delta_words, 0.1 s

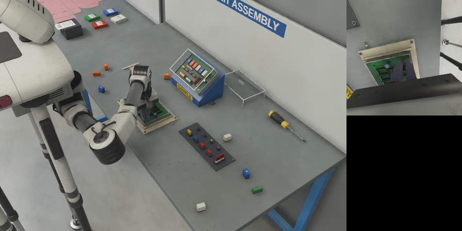R -131 995 1071, 0 100 0, -83 0 -55, 11. Base. Camera 1044, -1 68 74, 100 1 0

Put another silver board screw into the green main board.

R right 18 up 23 near 7 open 12 B500500500
